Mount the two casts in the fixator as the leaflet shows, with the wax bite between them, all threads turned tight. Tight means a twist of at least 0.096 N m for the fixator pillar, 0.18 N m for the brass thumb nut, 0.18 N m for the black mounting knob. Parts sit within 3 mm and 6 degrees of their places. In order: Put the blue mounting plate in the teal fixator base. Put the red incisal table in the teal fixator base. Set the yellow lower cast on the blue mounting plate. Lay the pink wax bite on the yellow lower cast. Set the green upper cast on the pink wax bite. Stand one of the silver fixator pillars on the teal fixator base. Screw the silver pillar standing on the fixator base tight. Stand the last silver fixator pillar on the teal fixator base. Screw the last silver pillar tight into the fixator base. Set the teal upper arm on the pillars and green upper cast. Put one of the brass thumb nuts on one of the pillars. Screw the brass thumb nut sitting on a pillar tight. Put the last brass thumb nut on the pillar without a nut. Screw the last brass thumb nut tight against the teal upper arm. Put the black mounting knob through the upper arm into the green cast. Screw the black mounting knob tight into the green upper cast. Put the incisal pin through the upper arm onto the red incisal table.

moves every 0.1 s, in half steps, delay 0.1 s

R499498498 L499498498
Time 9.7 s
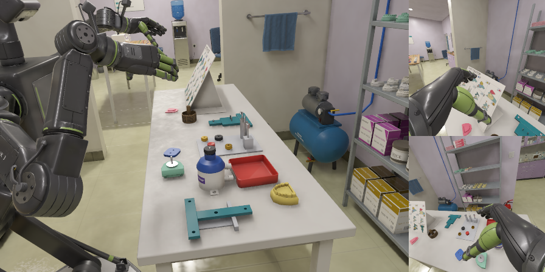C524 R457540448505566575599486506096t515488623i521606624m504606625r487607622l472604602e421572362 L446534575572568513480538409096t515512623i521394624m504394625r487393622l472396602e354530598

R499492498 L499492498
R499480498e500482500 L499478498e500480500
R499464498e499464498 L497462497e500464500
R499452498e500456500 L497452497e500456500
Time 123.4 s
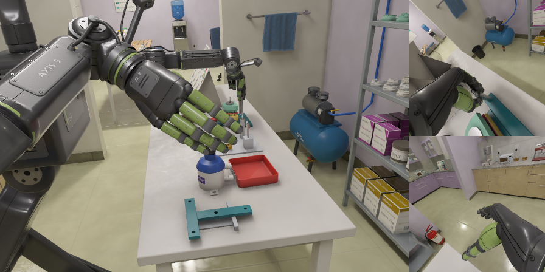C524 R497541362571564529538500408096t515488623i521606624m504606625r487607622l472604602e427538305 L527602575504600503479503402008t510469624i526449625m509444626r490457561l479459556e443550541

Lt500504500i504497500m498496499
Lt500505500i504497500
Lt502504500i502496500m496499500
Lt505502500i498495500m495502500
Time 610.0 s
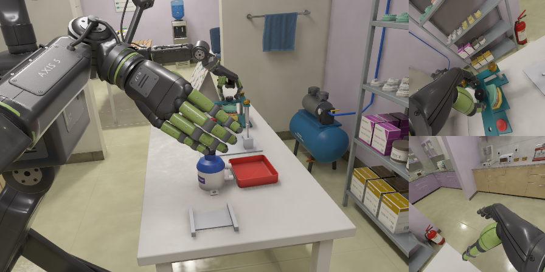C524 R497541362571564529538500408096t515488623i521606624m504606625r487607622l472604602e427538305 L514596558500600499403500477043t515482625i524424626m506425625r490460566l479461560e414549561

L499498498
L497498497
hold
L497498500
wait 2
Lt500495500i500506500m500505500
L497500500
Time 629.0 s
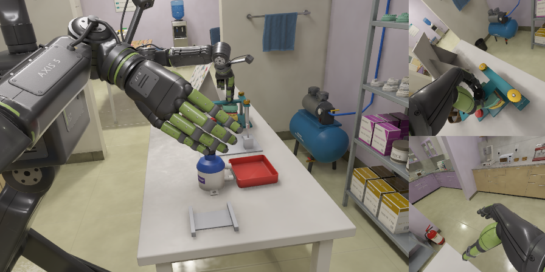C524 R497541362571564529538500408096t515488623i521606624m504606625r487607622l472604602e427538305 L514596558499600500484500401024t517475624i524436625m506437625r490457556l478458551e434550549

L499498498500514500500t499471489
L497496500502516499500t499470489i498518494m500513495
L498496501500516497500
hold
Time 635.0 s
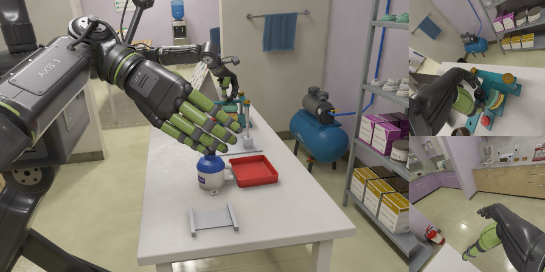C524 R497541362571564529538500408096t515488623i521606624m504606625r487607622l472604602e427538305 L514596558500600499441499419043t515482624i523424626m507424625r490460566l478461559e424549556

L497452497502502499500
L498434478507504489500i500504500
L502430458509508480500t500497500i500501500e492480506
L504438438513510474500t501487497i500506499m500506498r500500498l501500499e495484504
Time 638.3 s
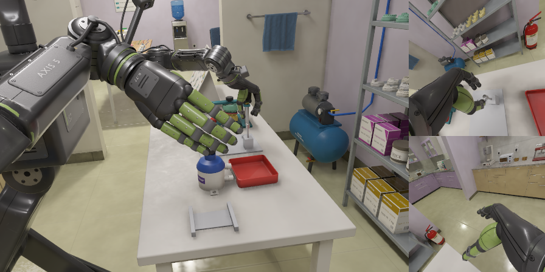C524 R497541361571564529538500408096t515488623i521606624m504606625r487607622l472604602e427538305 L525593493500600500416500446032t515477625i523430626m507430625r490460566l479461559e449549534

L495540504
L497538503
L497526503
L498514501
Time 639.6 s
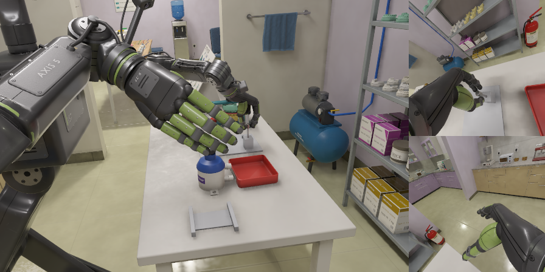C524 R497541361571564529538500408096t515488623i521606624m504606625r487607622l472604602e427538305 L525603494500600500416500446016t515469625i523439626m507437625r490460566l479461559e448555534

Lt500495500i500507500m500505500
Lt500495500i500507500m500505500
Lt500500499i500501499m500505500
Lt500495498i499504498m500501499
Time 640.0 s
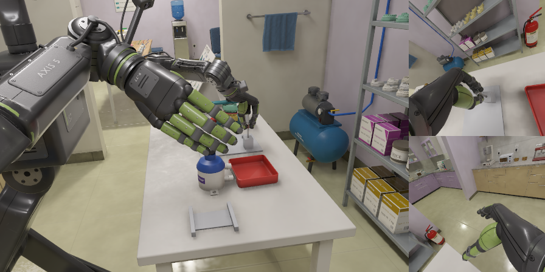C524 R497541361571564529538500408096t515488623i521606624m504606625r487607622l472604602e427538305 L525603494500600500416500446007t515466625i524445627m507442626r490460566l479461559e448555534

Lt501489497i499505498m499502498r500500498l500500498
Lt501487496i499506498m499502498r500500497l501500497
Lt501489497m500504498r500500497
Lt501491497m500505498r500500497l501499497
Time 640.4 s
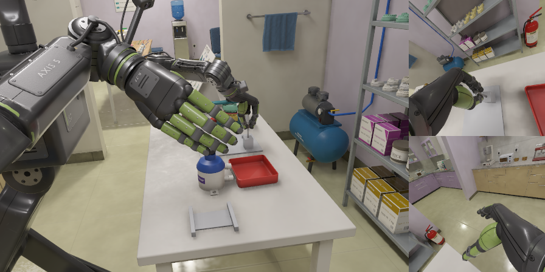C524 R497541361571564529538500408096t515488623i521606624m504606625r487607622l472604602e427538305 L525603494500600500416500446005t515463624i524446626m506442625r490460564l479461557e448555534

Lr500500497
Lr500500497l500500498
Lt502490497r500500497l500500498
L498496501
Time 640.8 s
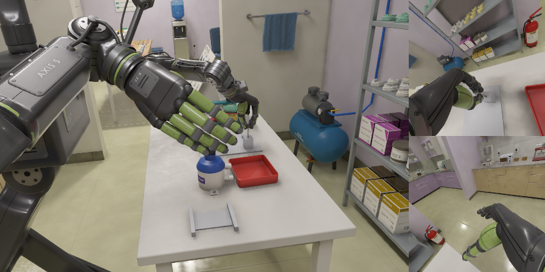C524 R497541361571564529538500408096t515488623i521606624m504606625r487607622l472604602e427538305 L525603494500600500416500446005t515464624i524446626m506442625r490460560l479460554e448555534

L498488501r500499497l500499498
L496476501i498506498l500499498
L496464501m500506498
L495454504r500499499l500499499
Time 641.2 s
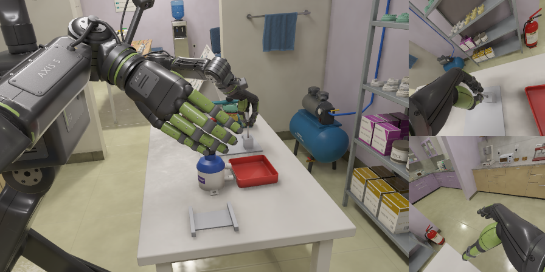C524 R497541361571564529538500408096t515488623i521606624m504606625r487607622l472604602e427538305 L525600494500600500416500446005t515464624i524446626m506442625r490459557l478459552e448554534

L491440518500494500500t501489497e498468510
L482432535500488500500m500506497r500499499e491462518
L470444558500484500500r500499499
L459460579498482501500t502488496
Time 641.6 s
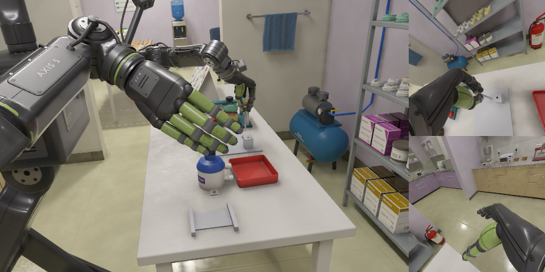C524 R497541361571564529538500408096t515488623i521606624m504606625r487607622l472604602e426537305 L522586499501600500419501441005t515464624i524446626m506442625r490458556l478458551e447548536

L456472589498480501500r499499499
L457470591500480500500
L456472586500480500500i498507497
L456472586500480500500e453482540
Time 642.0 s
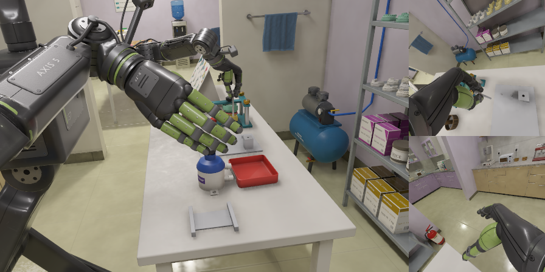C524 R497541362571564529538500408096t515488623i521606624m504606625r487607622l472604602e426537305 L513580518500600500429500429004t515463624i524446626m506442625r490457556l478458551e437545547

L456472586501480502500
L455472588501480502500
L456470586500480500500
L456474586500480500500
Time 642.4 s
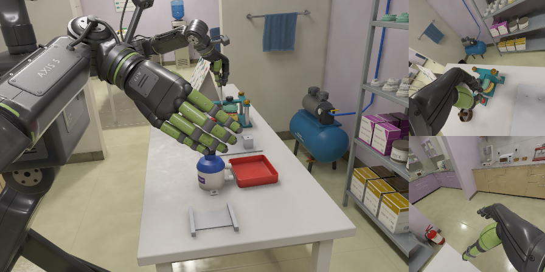C524 R496541361571564529538500408096t515488623i521606624m504606625r487607622l472604602e427538305 L504574538500600500441500419004t515463624i524446626m506442625r490457556l478458551e426542556

L458480585500480500500
L461490580500480500500
L473514550500488500500
L491532518500496500500e487504506
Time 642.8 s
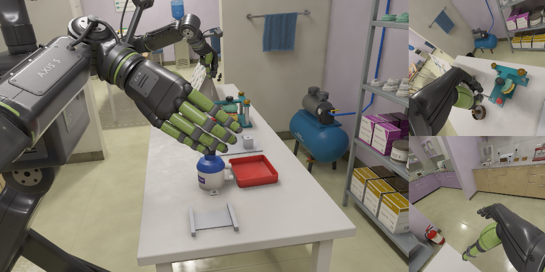C524 R496541362571564529538500408096t515488623i521606624m504606625r487607622l472604602e427538305 L495571555500600500454500411004t515463624i524446626m506442625r490457556l478458551e415542561

L498526501
hold
hold
hold
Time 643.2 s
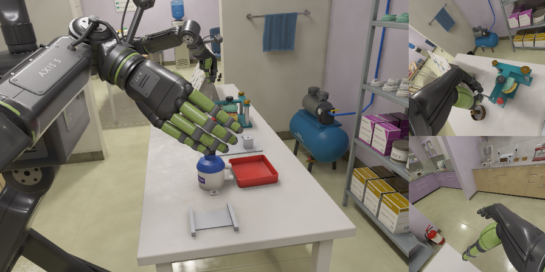C524 R497541362571564529538500408096t515488623i521606624m504606625r487607622l472604602e427538305 L495576556500600500454500411004t515463624i524446626m506442625r490457556l478458551e413542562

hold
hold
hold
L499496496
hold
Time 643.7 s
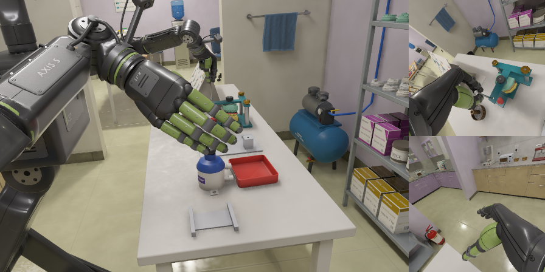C524 R497541362571564529538500408096t515488623i521606624m504606625r487607622l472604602e427538305 L495576556500600500454500411004t515463624i524446626m506442625r490457556l478458551e413542562

Lt501487496m500507497
L497498500
hold
hold
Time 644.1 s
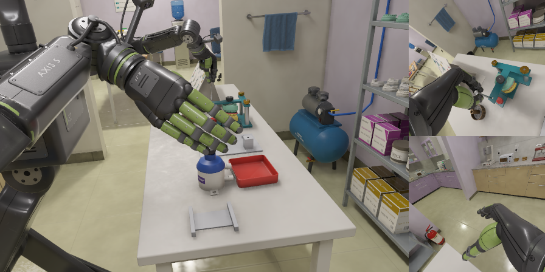C524 R497541362571564529538500408096t515488623i521606624m504606625r487607622l472604602e427538305 L495576556500600500454500411004t515464624i524446626m507442625r490457556l478458551e413542562

L499500498
L500502497503500500500
L502504499506500501500
L500506497
L499508498
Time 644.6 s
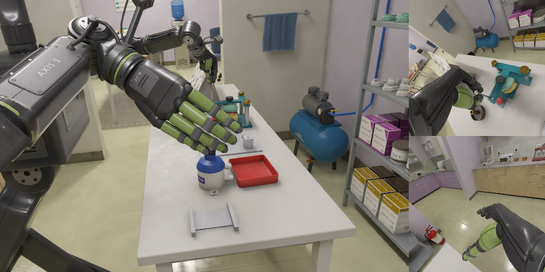C524 R497541362571564529538500408096t515488623i521606624m504606625r487607622l472604602e427538305 L495577556500600502454501411004t515464624i524446626m507442625r490457556l478458551e414543562

L497508500
L497506500
L497504500
L499504498
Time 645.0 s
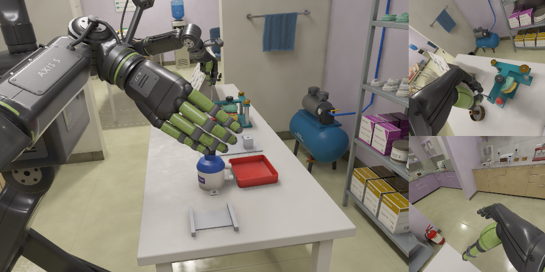C524 R497541362571564529538500408096t515488623i521606624m504606625r487607622l472604602e427538305 L496579555500600502454502411004t515464624i524446626m507442625r490457556l478458551e414543562

hold
hold
L498498501
Li499506498m499508496
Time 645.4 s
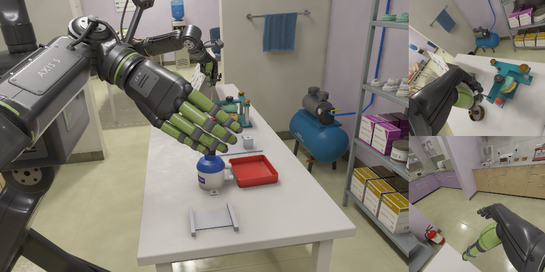C524 R497541362571564529538500408096t515488623i521606624m504606625r487607622l472604602e427538305 L496580555500600502454502411004t515464624i524446626m507442625r490457556l478458551e414544562

hold
hold
L497508500t501490497i498504499m500506497
L497520500t501494498i499503499m500504498
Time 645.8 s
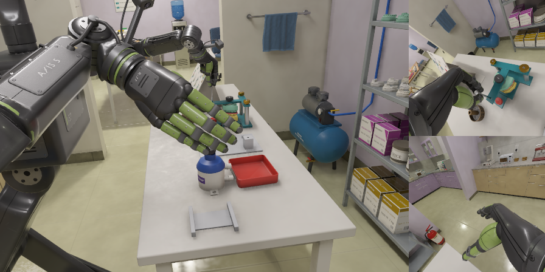C524 R497541362571564529538500408096t515488623i521606624m504606625r487607622l472604602e427538305 L496580556500600502454502411004t515463624i525446626m506442625r490457556l478458551e414544562

L497532500500498500500t501495498m500503498r500500501l501500501
L499540498i499503499r500500502l501501502
L499544498t501495499m500503499r500501503
L499544498l500501502
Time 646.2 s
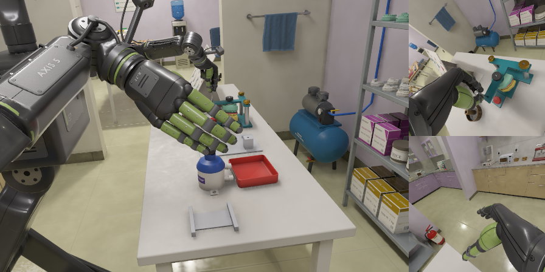C524 R497541362571564529538500408096t515488623i521606624m504606625r487607622l472604602e427538305 L496587556500600502455502411005t515464624i524446626m506442625r490458557l478459552e413546562

L497534500r500501502
L497522500
L497510500
hold
